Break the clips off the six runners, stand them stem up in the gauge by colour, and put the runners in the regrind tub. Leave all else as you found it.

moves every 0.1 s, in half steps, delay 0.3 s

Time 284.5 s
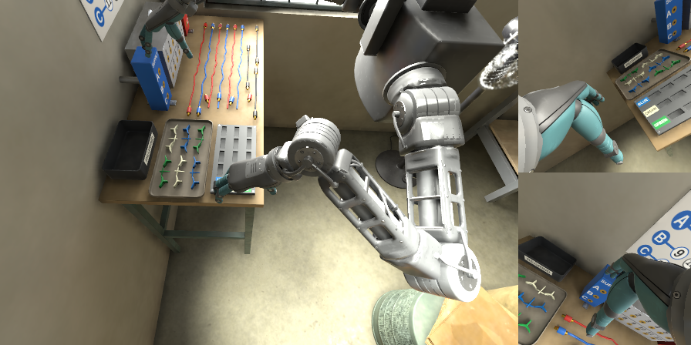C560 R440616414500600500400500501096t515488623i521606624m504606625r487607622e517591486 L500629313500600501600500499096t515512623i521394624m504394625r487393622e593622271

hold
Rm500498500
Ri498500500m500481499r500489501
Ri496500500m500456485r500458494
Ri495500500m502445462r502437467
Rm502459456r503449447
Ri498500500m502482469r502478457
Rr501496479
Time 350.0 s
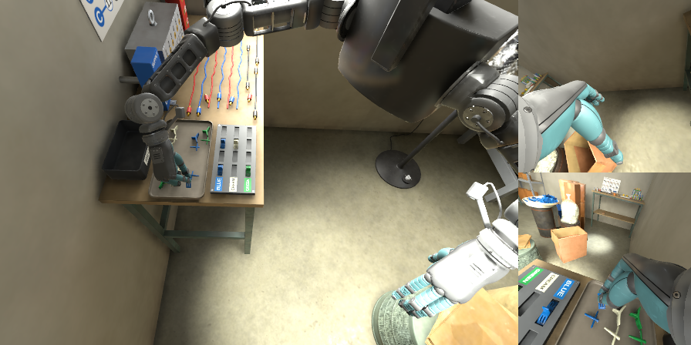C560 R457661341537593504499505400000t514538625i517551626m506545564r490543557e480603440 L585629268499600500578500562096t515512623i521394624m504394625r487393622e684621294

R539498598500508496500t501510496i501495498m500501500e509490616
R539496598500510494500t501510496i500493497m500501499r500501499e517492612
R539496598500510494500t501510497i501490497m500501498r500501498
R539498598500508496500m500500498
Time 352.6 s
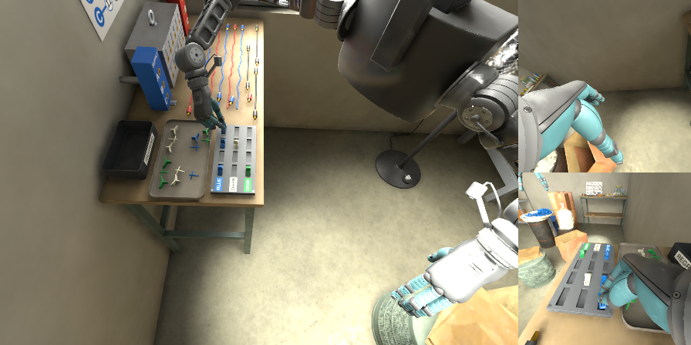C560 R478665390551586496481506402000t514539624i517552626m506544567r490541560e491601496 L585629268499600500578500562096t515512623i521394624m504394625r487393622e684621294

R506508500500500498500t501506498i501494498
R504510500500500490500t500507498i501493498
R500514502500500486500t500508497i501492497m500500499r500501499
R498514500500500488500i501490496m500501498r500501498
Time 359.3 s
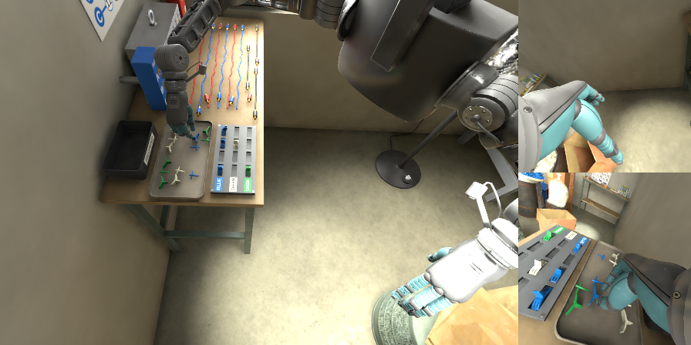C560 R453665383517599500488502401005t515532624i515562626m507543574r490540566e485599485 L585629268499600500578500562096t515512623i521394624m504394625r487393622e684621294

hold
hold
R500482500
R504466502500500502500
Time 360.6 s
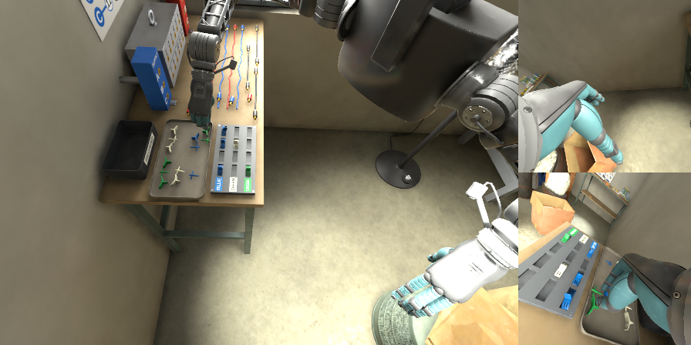C560 R469658388489599501487499401005t515532624i515562626m507543574r490540566e493597500 L585629268499600500578500562096t515512623i521394624m504394625r487393622e684621294

R520510504
R506510502502500504500
R502506500
hold
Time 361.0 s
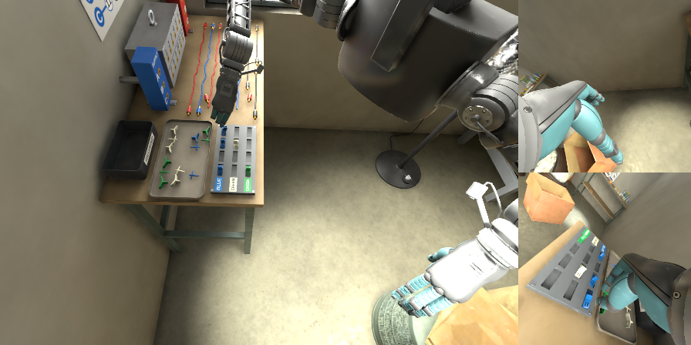C560 R478658390474597500487497401005t515532624i515562626m507543574r490540566e496598503 L585629268499600500578500562096t515512623i521394624m504394625r487393622e684621294

R500502500
hold
hold
hold
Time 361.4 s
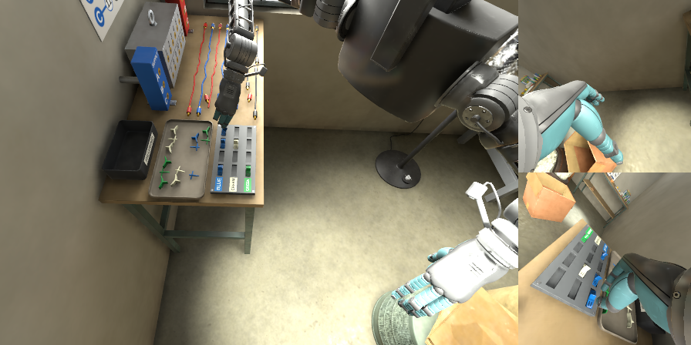C560 R479660391472596501487497401005t515532624i515562626m507543574r490540566e496598503 L585629268499600500578500562096t515512623i521394624m504394625r487393622e684621294

R500506500500500494500
R500512500498502490500
R498520498498502490500
R498526500500502492500
R500526500500502494500
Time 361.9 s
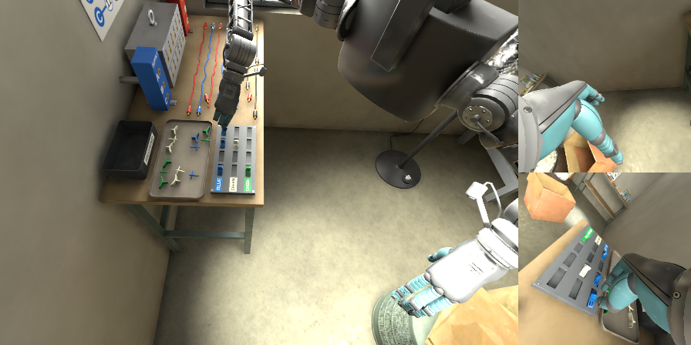C560 R479661391475597501487497401005t515532624i515562626m507543574r490540566e496598503 L585629268499600500578500562096t515512623i521394624m504394625r487393622e684621294

R502522500
R500512498
R500506500
hold
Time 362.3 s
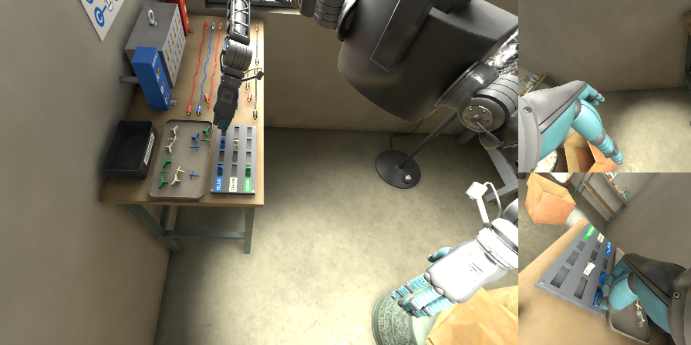C560 R479666390480598501485497401005t515532624i515562626m507543574r490540566e495599502 L585629268499600500578500562096t515512623i521394624m504394625r487393622e684621294

hold
Rt500504500i501494500
hold
Rt500504500i501493499
Rt500504500i501493499
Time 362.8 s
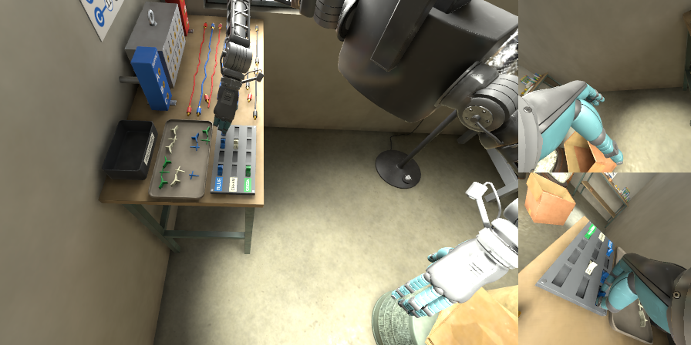C560 R479667390480598500485497401005t515532624i515561626m507543574r490540566e495599502 L585629268499600500578500562096t515512623i521394624m504394625r487393622e684621294

Rt500504500i501494499
Rt500504500i500498500
Rt500504500i500501500
Rt500502499i500496499
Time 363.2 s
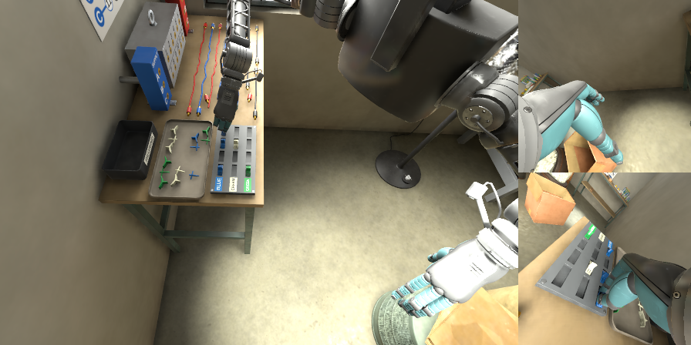C560 R479667390480598500485497401000t515537624i517554626m507543574r490540566e495599502 L585629268499600500578500562096t515512623i521394624m504394625r487393622e684621294

Rt500506498i501491497m500500498r500500498
Rt501508497i502488496m500500497r500500497
Rm500500497
R500498500t501509497m500500497r500500497
R500482500m500500497r500500497
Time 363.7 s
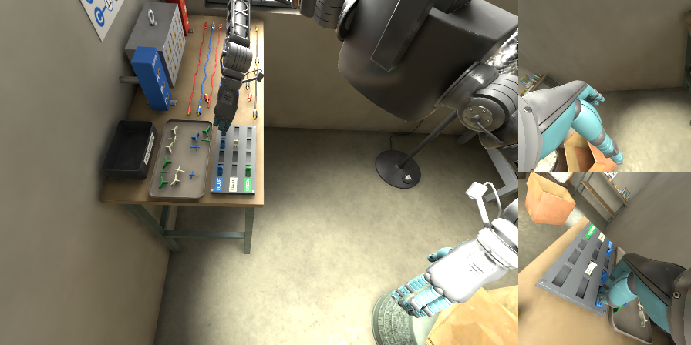C560 R479667390480598500485497401000t515539624i516554626m507543574r490540566e495599502 L585629268499600500578500562096t515512623i521394624m504394625r487393622e684621294

R498466502m500500497
R496458502502500494500m500500497r500500497
R492460500502498488500
R490474500500496480500m500500497r500501497
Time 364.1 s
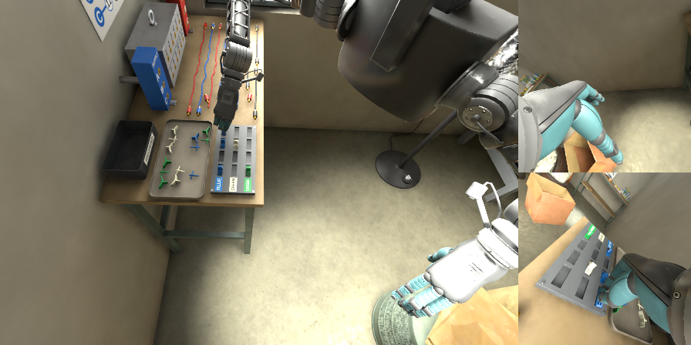C560 R479665390480598501485497401000t515540624i517552626m507543569r490540561e495599503 L585629268499600500578500562096t515512623i521394624m504394625r487393622e684621294

R488490500498496476500
R492502500500498480500m500500497r500501498
R496508500500500488500
R500508500
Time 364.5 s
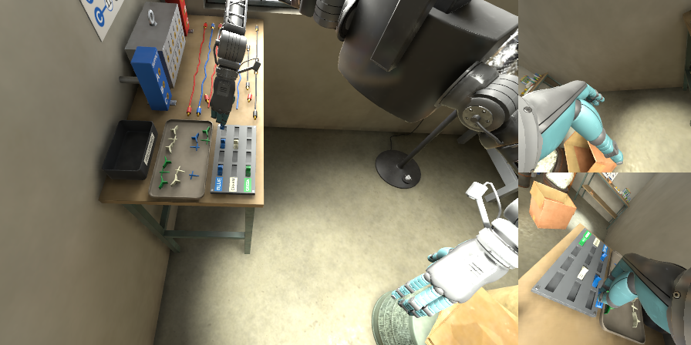C560 R478658391487599501486499401000t515540624i517552626m507543567r490541558e495597503 L585629268499600500578500562096t515512623i521394624m504394625r487393622e684621294

R500506500500500498500m500501499r500501499
hold
hold
hold
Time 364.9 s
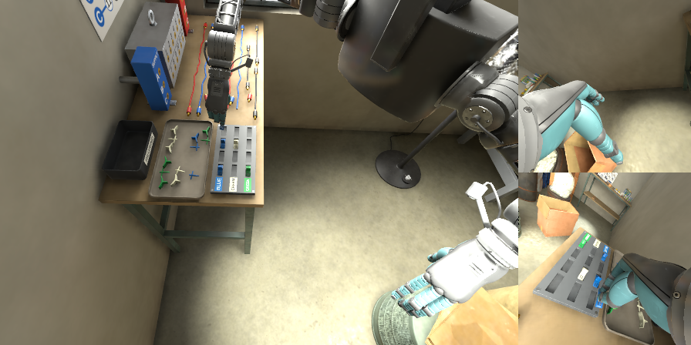C560 R478659391497600501487500401000t515540624i517552626m507544564r490542557e495598502 L585629268499600500578500562096t515512623i521394624m504394625r487393622e684621294

R498512500494500496500
R498524498490500492500
R500532500492500492500
R504530500494500496500e498500500
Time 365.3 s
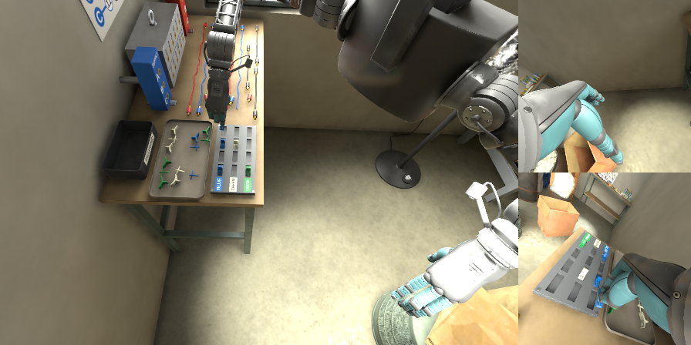C560 R478660391497600501487501401000t515540624i517552626m507544563r490542556e495598502 L585629268499600500578500562096t515512623i521394624m504394625r487393622e684621294

R504522500
R504512500
R506506500
R506506500500500496500
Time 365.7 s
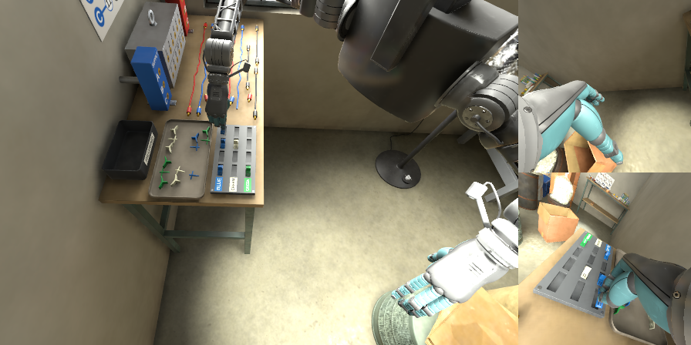C560 R478666390502600495487495401000t515540624i517552626m507544563r490542556e495598502 L585629268499600500578500562096t515512623i521394624m504394625r487393622e684621294

R500508500500500488500
R494510500500500480500
R494510500502500484500
hold
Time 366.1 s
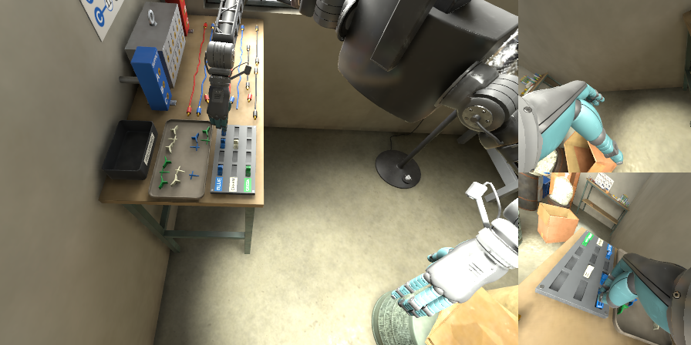C560 R479667390504600495487495401000t515540624i517553626m507544563r490542556e495598502 L585629268499600500578500562096t515512623i521394624m504394625r487393622e684621294

R500510500500500498500
hold
hold
R500498502500500500500
